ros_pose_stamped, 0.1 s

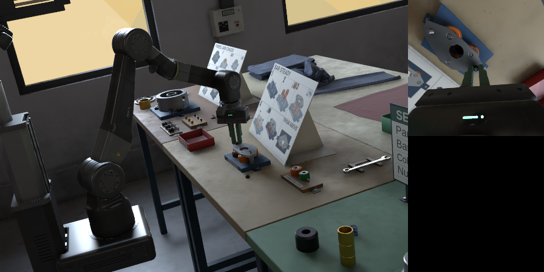R 558 141 67, 0 0 -100, -79 61 0, 12. Base. Camera 116 -1507 697, 18 93 -33, 95 -25 -17
pose: {position: {x: 0.5582, y: 0.1408, z: 0.0668}, orientation: {x: 0.443, y: -0.897, z: -0.002, w: 0.001}}
gripper: {position: 0.0121}
base: {forward: 0.0000, left: 0.0000, turn_left: 0.000}

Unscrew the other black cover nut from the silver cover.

pose: {position: {x: 0.5579, y: 0.1400, z: 0.0669}, orientation: {x: 0.531, y: -0.848, z: 0.002, w: 0.001}}
gripper: {position: 0.0001}
base: {forward: 0.0000, left: 0.0001, turn_left: 0.000}
